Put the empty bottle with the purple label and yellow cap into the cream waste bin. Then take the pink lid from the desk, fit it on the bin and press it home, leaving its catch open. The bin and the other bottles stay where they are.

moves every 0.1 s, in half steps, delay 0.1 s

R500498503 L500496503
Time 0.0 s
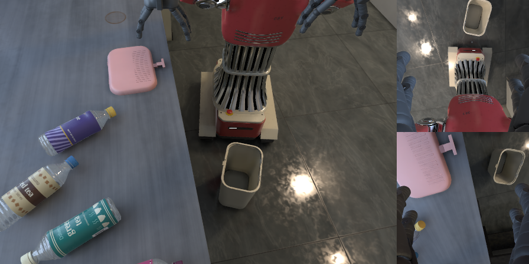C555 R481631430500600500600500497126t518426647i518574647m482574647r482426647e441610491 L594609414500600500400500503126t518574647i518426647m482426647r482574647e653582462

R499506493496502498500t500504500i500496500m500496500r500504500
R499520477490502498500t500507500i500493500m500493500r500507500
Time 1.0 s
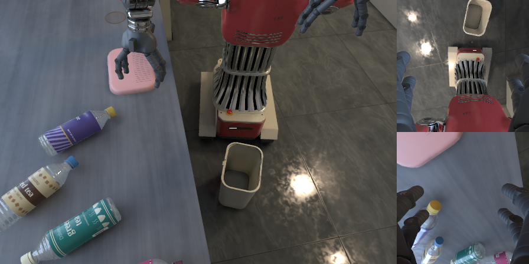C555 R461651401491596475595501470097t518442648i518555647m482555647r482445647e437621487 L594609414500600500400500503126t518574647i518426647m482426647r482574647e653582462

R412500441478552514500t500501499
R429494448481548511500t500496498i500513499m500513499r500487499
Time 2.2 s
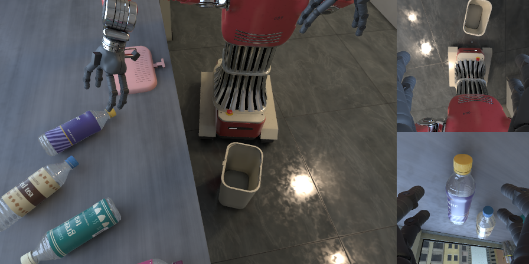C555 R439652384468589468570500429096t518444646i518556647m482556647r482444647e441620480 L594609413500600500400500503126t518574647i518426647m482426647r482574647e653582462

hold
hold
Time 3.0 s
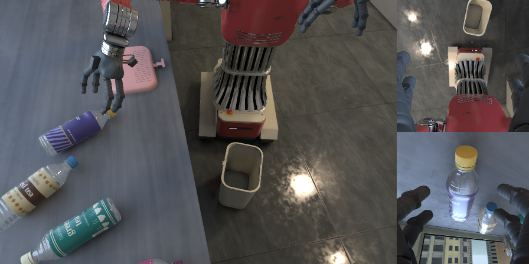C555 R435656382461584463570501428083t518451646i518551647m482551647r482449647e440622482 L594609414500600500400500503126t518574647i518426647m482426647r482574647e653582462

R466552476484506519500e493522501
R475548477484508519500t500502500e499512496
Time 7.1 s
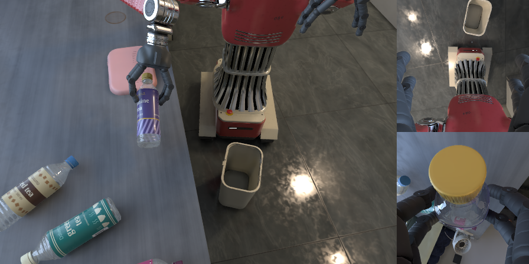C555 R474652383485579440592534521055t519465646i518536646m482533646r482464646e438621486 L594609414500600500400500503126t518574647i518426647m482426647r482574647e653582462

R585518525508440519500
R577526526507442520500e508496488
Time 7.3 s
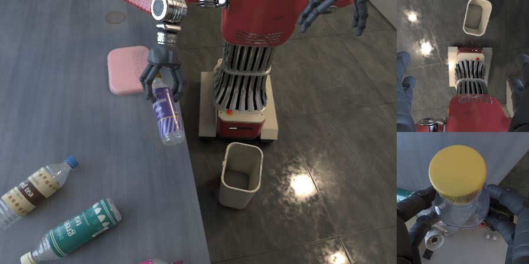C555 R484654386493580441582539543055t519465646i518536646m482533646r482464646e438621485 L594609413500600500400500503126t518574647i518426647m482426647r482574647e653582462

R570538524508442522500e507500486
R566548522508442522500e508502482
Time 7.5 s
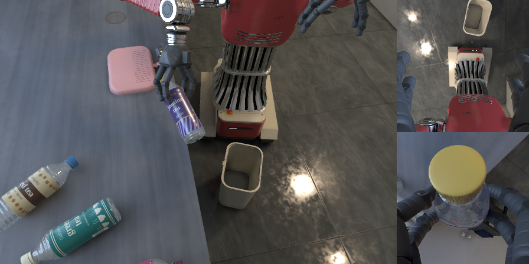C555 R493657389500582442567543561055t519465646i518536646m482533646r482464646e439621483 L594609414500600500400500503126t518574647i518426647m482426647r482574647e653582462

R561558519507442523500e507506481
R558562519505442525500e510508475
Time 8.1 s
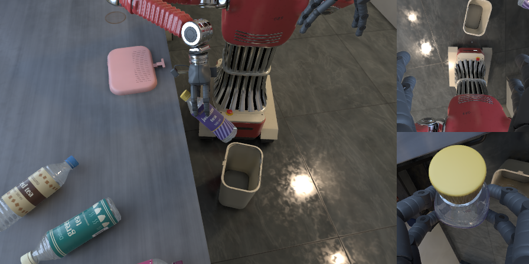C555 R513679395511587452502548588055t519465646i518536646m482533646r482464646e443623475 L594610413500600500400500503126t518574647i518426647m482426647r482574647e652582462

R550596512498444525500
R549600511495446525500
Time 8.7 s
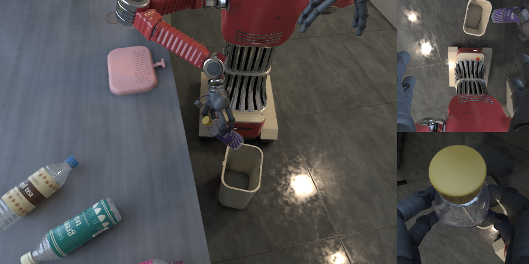C555 R530711398512589456438541567055t519465646i518536646m482533646r482464646e454630459 L594609414500600500400500503126t518574647i518426647m482426647r482574647e652582462

R553578507494470521500e563532444
R556576507493472522500e573536443
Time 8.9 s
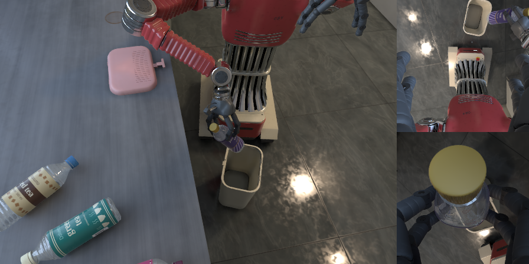C555 R536721399511589456427537557055t519465646i518536646m482533646r482464646e460634452 L594609414500600500400500503126t518574647i518426647m482426647r482574647e653582462

R559574507493474522500e578538447
R562572508494478521500e586542450
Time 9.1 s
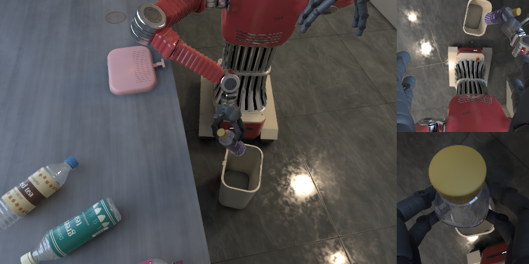C555 R542730400508589455418531548055t519465646i518536646m482533646r482464646e468638446 L594609414500600500400500503126t518574647i518426647m482426647r482574647e653582462

R566570509495480522500e594544454
R567566508495482522500e598544461
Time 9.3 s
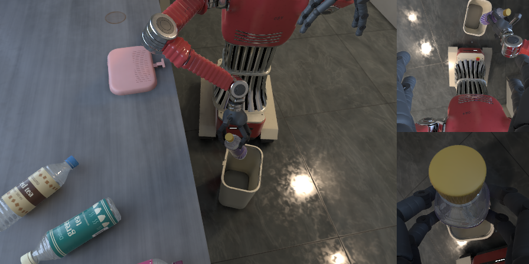C555 R548739400504589454412525540055t519465646i518536646m482533646r482464646e478642440 L594609414500600500400500503126t518574647i518426647m482426647r482574647e653582462

R563558506496484520500e593540470
R555548506496486517500e584536481
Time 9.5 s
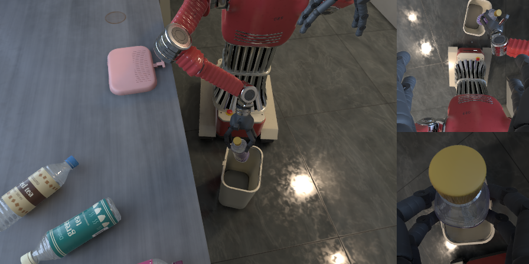C555 R556747401500588453407518533055t519465646i518536646m482533646r482464646e489647436 L594610413500600500400500503126t518574647i518426647m482426647r482574647e652582462

R541534505498490513500
R529522507499494508500
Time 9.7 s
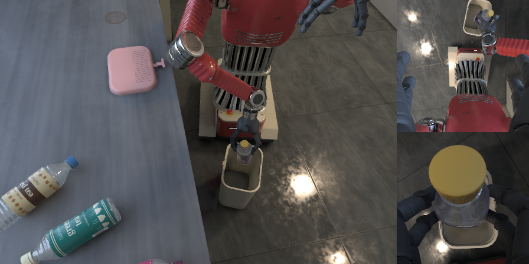C555 R562752401497587451405512528055t519465646i518536646m482533646r482464646e498651434 L594609413500600500400500503126t518574647i518426647m482426647r482574647e652582462

R514510504501496504500
hold
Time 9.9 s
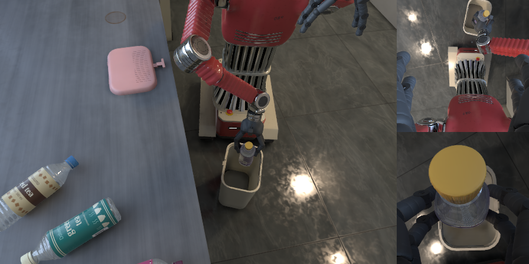C555 R565755402495587451404508525055t519465646i518536646m482533646r482464646e503653433 L594609414500600500400500503126t518574647i518426647m482426647r482574647e653582462

hold
hold
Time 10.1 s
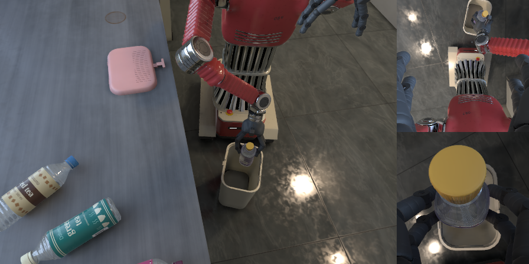C555 R566756402495587451403508524055t519465646i518536646m482533646r482464646e504654433 L594609414500600500400500503126t518574647i518426647m482426647r482574647e653582462

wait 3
R500498500
hold
hold
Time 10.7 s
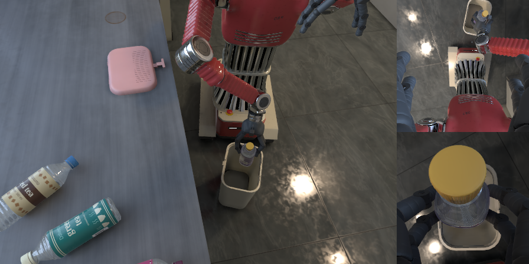C555 R566756402495587451403508524055t519465646i518536646m482533646r482464646e504654433 L594609414500600500400500503126t518574647i518426647m482426647r482574647e653582462

R498496501
R500498500
R500506494
R505520490503498500500
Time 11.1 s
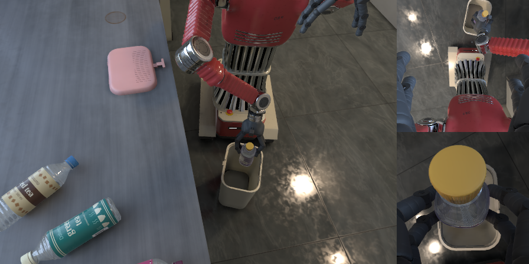C555 R566756402495587451403508524055t519465646i518536646m482533646r482464646e504654433 L594609414500600500400500503126t518574647i518426647m482426647r482574647e653582462

R507538484504498499500
R510554481506496498500e508550503
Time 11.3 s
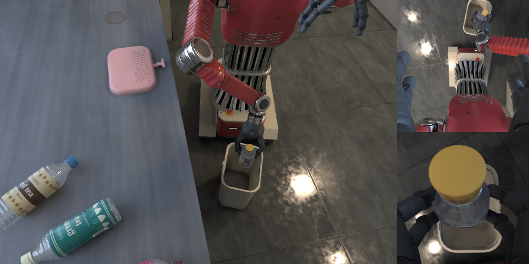C555 R566758401495588452403508524055t519465646i518536646m482533646r482464646e505656433 L594609414500600500400500503126t518574647i518426647m482426647r482574647e653582462

R509564479507496496500e502566509
R506570479509494495500
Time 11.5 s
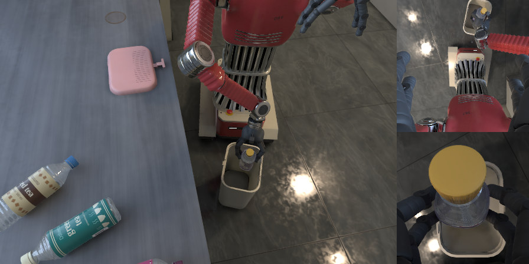C555 R567765398496589454403508523055t519465646i518536646m482533646r482464646e506661433 L594609414500600500400500503126t518574647i518426647m482426647r482574647e653582462

R504570480506494495500
R503572485503494495500
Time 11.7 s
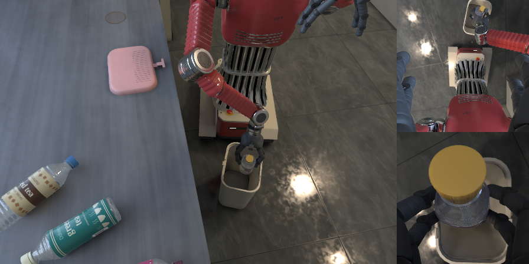C555 R568773396499590457403508521055t519465646i518536646m482533646r482464646e506668435 L594609413500600500400500503126t518574647i518426647m482426647r482574647e653582462

R498572488501494492500
R495570491499494490500
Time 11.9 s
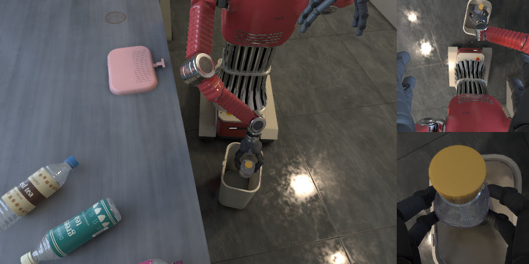C555 R568781394501591459402510519055t519465646i518536646m482533646r482464646e508674436 L594609414500600500400500503126t518574647i518426647m482426647r482574647e653582462

R492572494498494491500e495570528
R492574497496494493500
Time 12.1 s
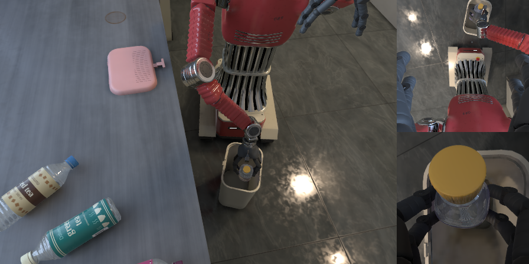C555 R568789393505591459402513517055t519465646i518536646m482533646r482464646e508680438 L594609414500600500400500503126t518574647i518426647m482426647r482574647e653582462

R492574499493496495500
R496570501492496497500
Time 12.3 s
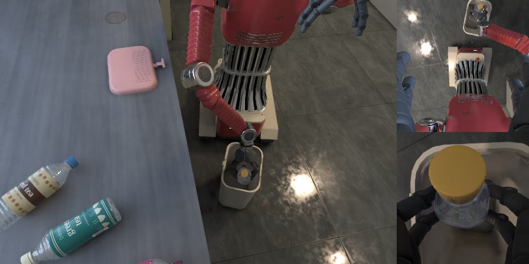C555 R567798392509591459402516515055t519465646i518536646m482533646r482464646e508688442 L594609413500600500400500503126t518574647i518426647m482426647r482574647e653582462

R497572505490496501500
R497572508490498503500
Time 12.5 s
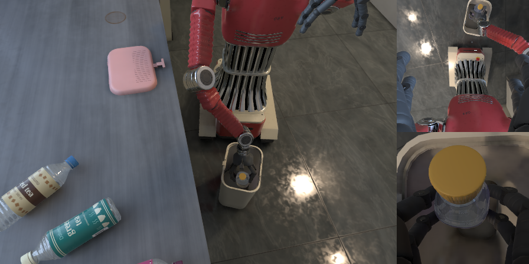C555 R566807392510589456402518513055t519465646i518536646m482533646r482464646e510695445 L594609414500600500400500503126t518574647i518426647m482426647r482574647e653582462

R502572514488496508500
R503570516486496512500
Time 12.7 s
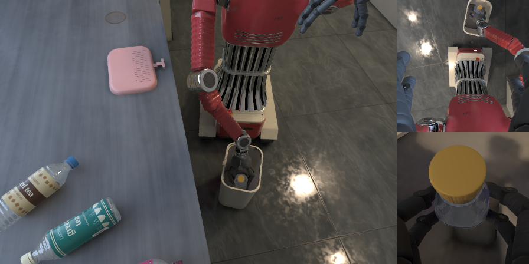C555 R566815393510588453402517511055t519465646i518536646m482533646r482464646e514702450 L594609414500600500400500503126t518574647i518426647m482426647r482574647e653582462

R504562520488494513500
R502550524488494513500
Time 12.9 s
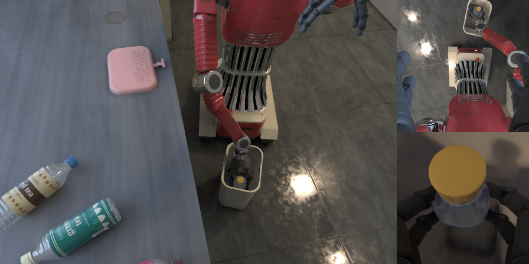C555 R566823394507586449401513509055t519465646i518536646m482533646r482464646e521708456 L594609414500600500400500503126t518574647i518426647m482426647r482574647e652582462

R500532521489496512500
R499520517491496508500
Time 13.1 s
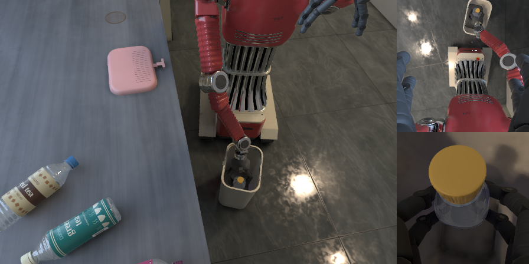C555 R566829397504584446401509506055t519465646i518536646m482533646r482464646e527714462 L594609413500600500400500503126t518574647i518426647m482426647r482574647e652582462

R499508508494498505500i501487498r501514497
hold
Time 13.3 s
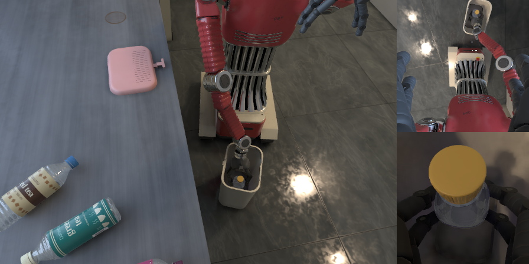C555 R566832399502582443400505504055t519465646i518536646m482533646r482464646e531716466 L594609414500600500400500503126t518574647i518426647m482426647r482574647e652582462

hold
hold
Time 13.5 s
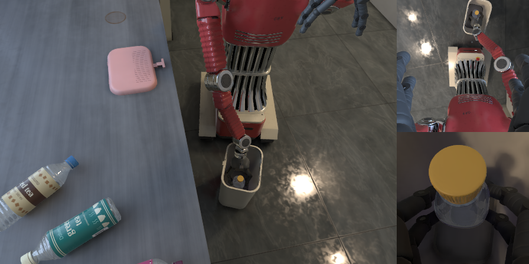C555 R566832399501582442400505504055t519465646i518536646m482533646r482464646e532717467 L594609414500600500400500503126t518574647i518426647m482426647r482574647e653582462

Rt500506499i500490499m500491498r500510498
Rt500502500i500497500m500497500r500504500
Rt500499500i500501500m500501500r500499500
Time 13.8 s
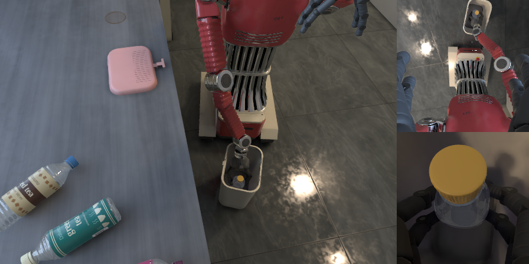C555 R566832399501582442400504504056t519465646i518536646m482534646r482464646e532717467 L594609414500600500400500503126t518574647i518426647m482426647r482574647e653582462

hold
Rt500499500r500499500
Rt500499500i500501500m500501500r500499500
Rt500497500i500502500m500503500r500497500
Rt500493500i500507500m500509500r500493500
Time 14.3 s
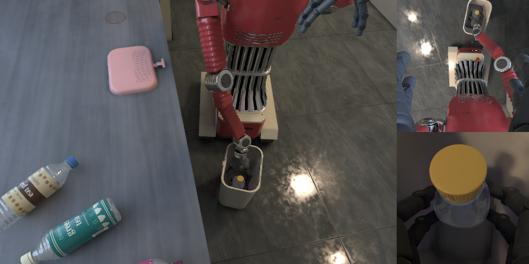C555 R566832399501582442400504504060t519462647i518538646m482536647r482462646e532717467 L594609414500600500400500503126t518574647i518426647m482426647r482574647e653582462

Rt500491500i500508500m500510500r500491500
Rt500494500i500506500r500494500
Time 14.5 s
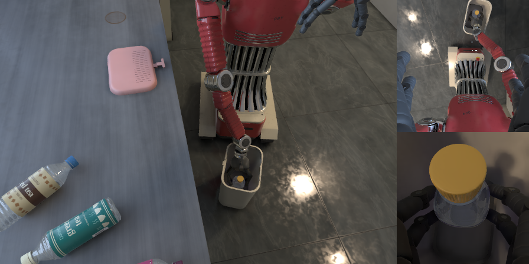C555 R566832399501582442400504504064t519460647i518540646m482538647r482460646e532717467 L594609414500600500400500503126t518574647i518426647m482426647r482574647e653582462

hold
hold
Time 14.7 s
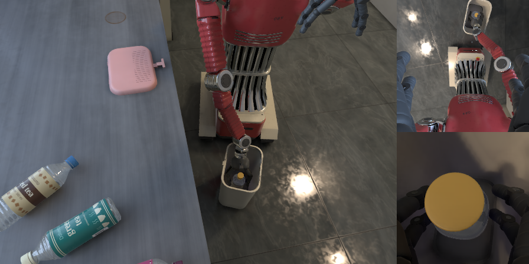C555 R566832399501582442400504504075t519454647i518545647m482545647r482454646e532717467 L594609414500600500400500503126t518574647i518426647m482426647r482574647e653582462

hold
hold
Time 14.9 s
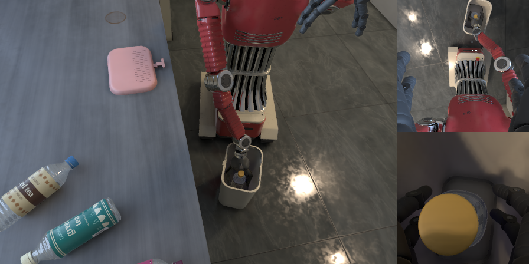C555 R566832399501582442400504504076t519454647i518546646m482546647r482454646e532717467 L594609414500600500400500503126t518574647i518426647m482426647r482574647e653582462

hold
hold
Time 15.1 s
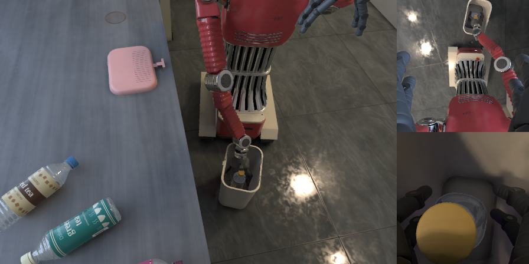C555 R566832399501582442400504504076t519454647i518546646m482546647r482454646e532717467 L594609414500600500400500503126t518574647i518426647m482426647r482574647e653582462

hold
hold
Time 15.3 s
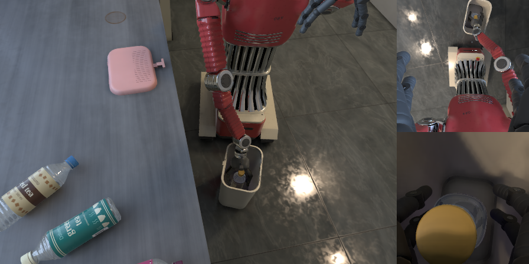C555 R566832399501582442400504504076t519454647i518546646m482546647r482454646e532717467 L594609414500600500400500503126t518574647i518426647m482426647r482574647e653582462

hold
hold
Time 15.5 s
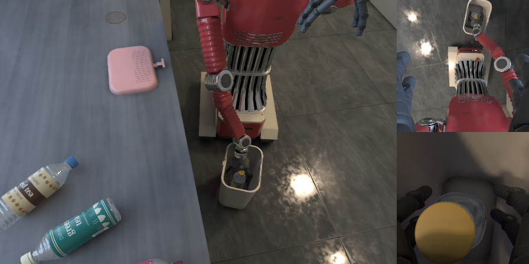C555 R566832399501582442400504504076t519454647i518546646m482546647r482454646e532717467 L594609414500600500400500503126t518574647i518426647m482426647r482574647e653582462

hold
hold
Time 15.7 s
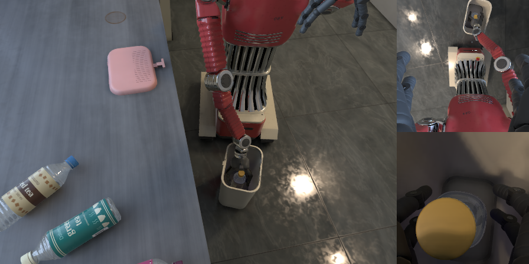C555 R566832399501582442400504504076t519454647i518546646m482546647r482454646e532717467 L594609414500600500400500503126t518574647i518426647m482426647r482574647e653582462

hold
hold
